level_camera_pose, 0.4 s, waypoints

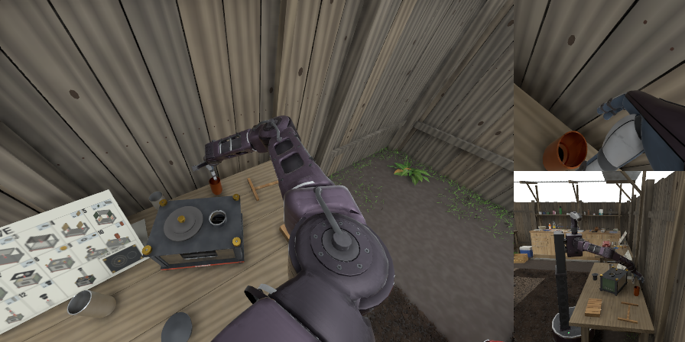R -206 561 540, 0 100 0, -48 0 87, 78, tips 13 -6 104, 20 85 106, 5 85 105, -8 34 55, -18 33 50. Base. Head -52 46. Camera 1433, 0 72 69, 100 0 0
R448640385500600500452500587078t500500500i500500500m500500500r500500500l500500500 B500500500 E500500

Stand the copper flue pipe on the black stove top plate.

R449661385500600500452500587078i500499500r500501499
